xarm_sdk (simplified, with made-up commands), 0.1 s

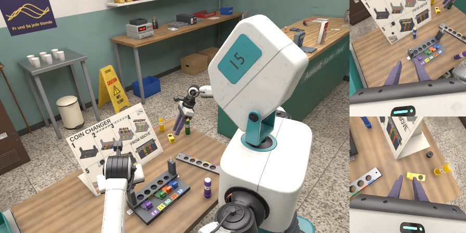R 582 -352 78, 31 31 -90, 70 -72 -1, 35. L 450 213 242, 42 -35 -84, -65 -76 0, 44. Base. Camera -29 600 878, 46 -71 -53, -86 -51 -6
right.set_servo_cartesian([582.1, -351.9, 78.0, -179.5, -26.1, 43.9])
right.set_gripper_position(230)
left.set_servo_cartesian([449.8, 212.8, 241.9, -179.8, -33.1, -40.4])
left.set_gripper_position(290)
base.move(0.0, 0.0, 0.0)

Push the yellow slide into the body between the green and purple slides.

right.set_servo_cartesian([586.5, -350.0, 67.9, -179.7, -26.0, 43.9])
